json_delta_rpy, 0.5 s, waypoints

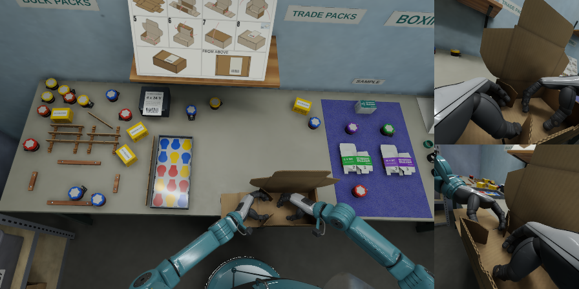R 381 -64 21, -19 36 -91, 85 53 3, 39, tips 15 19 125, 21 74 126, 4 73 125. L 391 13 31, 0 -85 -53, -100 0 0, 49, tips 15 -15 124, 21 -79 125, 4 -79 125. Base. Camera 178 244 1095, 40 -4 -92, 2 -100 5

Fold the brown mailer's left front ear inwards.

{"right": {"position": {"x": -1.9, "y": -0.1, "z": -12.0}, "rotation": {"roll": -0.7, "pitch": 1.6, "yaw": 0.2}, "grip": 0.54, "thumb": {"thumb_x": -0.2, "thumb_y": 0.0, "thumb_z": 0.0}, "index": {"index_x": 0.0, "index_y": 0.2, "index_z": 0.0}, "middle": {"middle_x": -2.0, "middle_y": 24.3, "middle_z": 4.0}}, "left": {"position": {"x": 1.7, "y": -0.6, "z": -1.6}, "rotation": {"roll": 0.0, "pitch": 0.1, "yaw": 0.0}, "grip": 0.54, "thumb": {"thumb_x": 1.0, "thumb_y": 2.1, "thumb_z": 0.0}, "index": {"index_x": 0.0, "index_y": 0.0, "index_z": 1.0}, "middle": {"middle_x": 0.1, "middle_y": -0.4, "middle_z": 0.1}}}
